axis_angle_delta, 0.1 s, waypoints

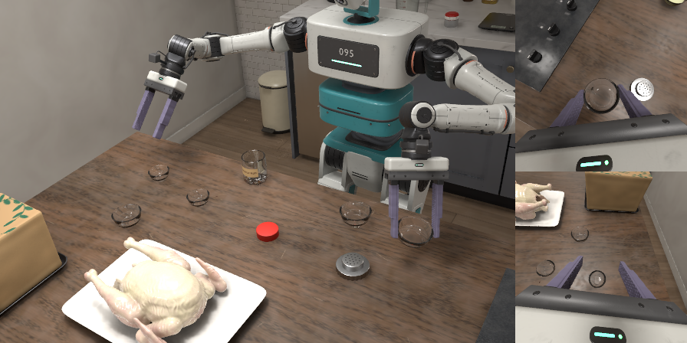R 605 -387 173, 67 -3 -74, -5 -100 -1, 88. L 517 407 95, 41 24 -88, 64 -77 8, 79. Base. Camera 1397 788 892, -61 -58 -55, -64 76 -10

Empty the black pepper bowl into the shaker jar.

right position: -0.1 0.0 0.0
left position: 0.8 5.7 -1.1; rotation: 0.89 -0.42 0.19 9.5; gripper: 7.4
base: 0.1 0.0 0.0
